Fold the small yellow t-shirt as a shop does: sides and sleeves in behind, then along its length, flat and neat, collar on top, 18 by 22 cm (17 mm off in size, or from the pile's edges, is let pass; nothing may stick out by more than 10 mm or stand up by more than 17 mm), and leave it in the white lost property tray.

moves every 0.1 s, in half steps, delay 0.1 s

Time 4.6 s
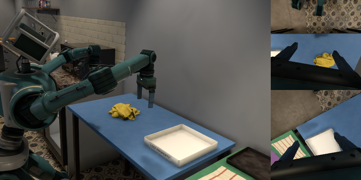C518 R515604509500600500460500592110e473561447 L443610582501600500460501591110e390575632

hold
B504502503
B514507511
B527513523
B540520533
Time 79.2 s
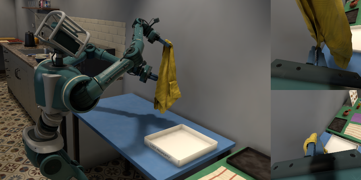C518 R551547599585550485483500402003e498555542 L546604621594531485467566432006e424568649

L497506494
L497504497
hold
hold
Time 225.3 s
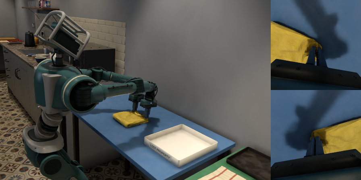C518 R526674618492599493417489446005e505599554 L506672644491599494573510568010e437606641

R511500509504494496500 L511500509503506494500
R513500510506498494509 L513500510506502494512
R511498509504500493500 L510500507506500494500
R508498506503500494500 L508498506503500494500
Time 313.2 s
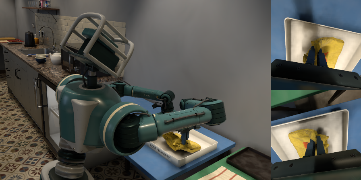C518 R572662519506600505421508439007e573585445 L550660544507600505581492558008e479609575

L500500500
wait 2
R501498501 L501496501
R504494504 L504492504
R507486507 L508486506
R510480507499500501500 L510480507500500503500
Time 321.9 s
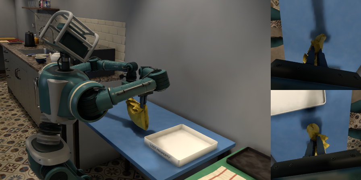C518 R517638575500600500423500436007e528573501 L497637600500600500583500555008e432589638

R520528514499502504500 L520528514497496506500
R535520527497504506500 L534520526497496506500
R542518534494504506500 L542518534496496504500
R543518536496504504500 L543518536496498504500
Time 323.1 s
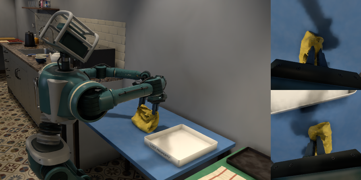C518 R537655591495600496421493439007e525587520 L517653616495600496581507558008e445598627

R528534523504500496500 L528534523504500496500
R525532520504500496500 L525534520504500496500
R524532519503500494500 L524532519504500496500
R522532517503500494500 L521532516503500494500
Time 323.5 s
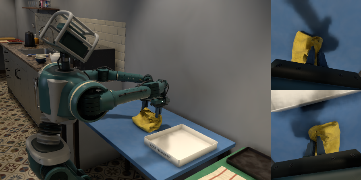C518 R543662595497600498421496439007e522593525 L523660621497600498581504558008e449601622

R521532516503500494500 L520530514504500493500
R518530516506500494500 L518530516504500493500
R515528513506500494500 L517528512504500496500
R513524510504500496500 L513524510504500496500
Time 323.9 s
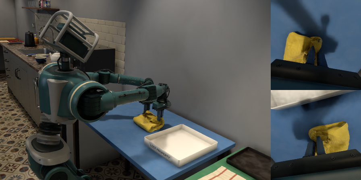C518 R547668598501600501421501438007e520598529 L527667624501600501581499558008e451604618

R511522509501500496500 L513520507
R510518507501502496500 L508518509503500497500
R506514506503500497500 L507514504503500497500
R506508503 L504510504
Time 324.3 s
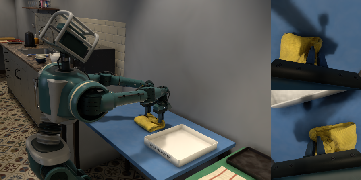C518 R549672600504600502421504439007e518601531 L529671626503600503581496558008e453607615

R504504501501500499500 L503506503
R501504501
hold
R500500500
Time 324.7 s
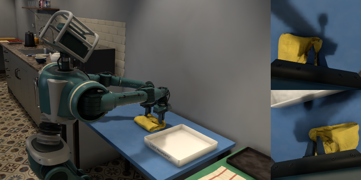C518 R550673600504600503421505439007e518602531 L530672626504600503581495558008e454607614

hold
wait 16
R501500501 L501500501500500497500
R501500501501500499510 L501500501500500497509
R503500503503500497500 L504498504503500497500
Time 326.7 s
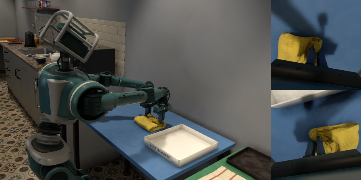C518 R550673600504600503421505439007e518602532 L530672626505600503581494558008e454607614

R506498503504500496518 L507498504504500496516
R508496506503500494500 L508496506506500494500
R508494509504500493507 L508496509504500493507
R511494511506500492500 L511494509506500492500
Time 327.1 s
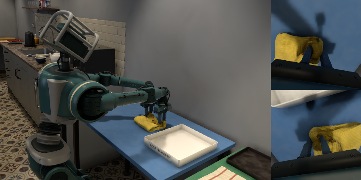C518 R551673601508600506421510439031e518602530 L531671627508599506581490558030e453607616

R514492509507500490504e506484494 L513494510506500492504
R511488509507500493500 L513488507506500492500
R508482506506500494500 L508484506506500494500
R507476504 L507476504
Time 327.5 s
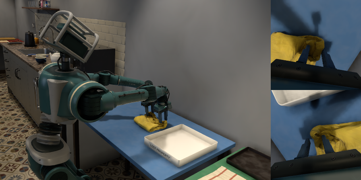C518 R553671603513599510422517440037e519599530 L534669629514599510580483558037e452606617

R504470504501500499503 L504470504501500499503
R501466501 L501464501
R499466499 L500466500
R497468497 L499468499
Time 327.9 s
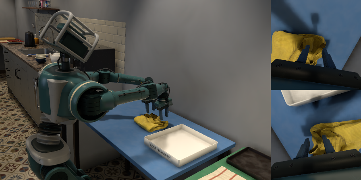C518 R554664604514598511422518440040e520596529 L534663630514598511580482557040e451603619

R494472497499500501500 L497472497499500501500
R496474496497500503500 L493474496497500503500
R493478496 L493476496
R493482496499500501500 L493482496499500501500
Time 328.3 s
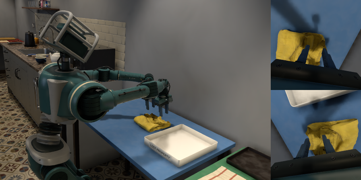C518 R553659603513599510422517440040e521593528 L533657629514599510580483558040e451600620

R493484496499500501500 L494486494499500501500
R497490497 L496490496
R497494497
R499498499
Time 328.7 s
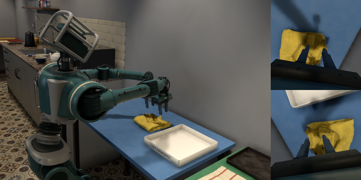C518 R552656602513599510422516439040e521591527 L532655628513599510580484558040e450598621

hold
L500500500
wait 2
R499504501 L499502499
R497508500 L499506499499500501500
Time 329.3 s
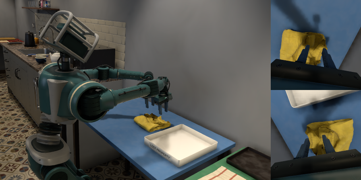C518 R552656602513599510422516439040e521590526 L532654628513599510580484558040e450598621

R496514501499500501500 L496512499
R494518503 L494516497499500501504
R491522503 L493520498
R493524501500500500497 L493522498500500500505
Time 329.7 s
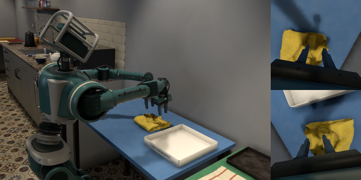C518 R551658603512599509422515439040e521592527 L532656627512599509580485558040e450599621

R494530500499500501500 L494526497499500501500
R494536503e493514507 L494528497
R496536501e496512507 L496528499
R499532499 L497526497
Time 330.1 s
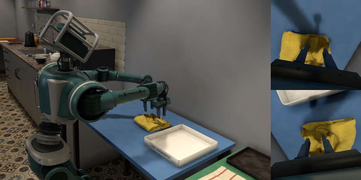C518 R550664603511599508422514439037e520595528 L530662627511599508580486558045e449602622

R500530500 L499524499
R499530499 L499524499
R499524501 L499518499
R500520500 L499514499
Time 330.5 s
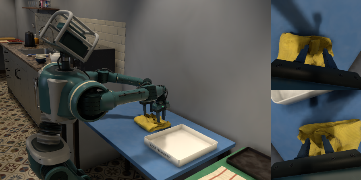C518 R549671603511599508422514439037e520598529 L530667627511599508580486558045e449604622

R500514500 L500510500
R501510499 L500508500
R500506500
hold
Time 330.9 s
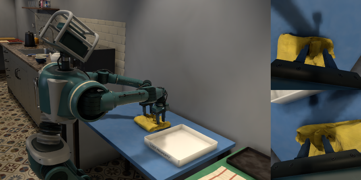C518 R549674603511599508422514439037e519600529 L530669627511599508580486558045e449605622

hold
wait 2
R500504500 L500506500
R500508500500500500493 L499512499501500501490
R499508499 L497512497
